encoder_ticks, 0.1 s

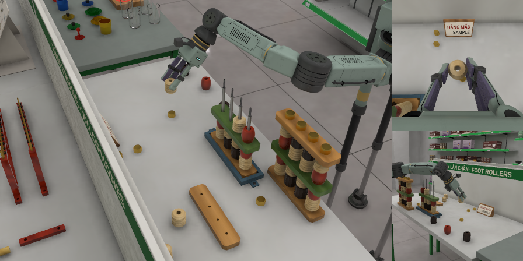R joints 3 104 88 82 -64 -82 105, 790 -444 164, 63 -14 -76, -22 -98 0, 37. Torso joints 618. Base. Camera 1487 627 1021, -46 -61 -64, -80 60 0
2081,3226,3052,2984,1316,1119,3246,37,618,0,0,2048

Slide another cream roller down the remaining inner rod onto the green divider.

2007,3254,3003,3041,1276,1091,3274,28,618,0,0,2048
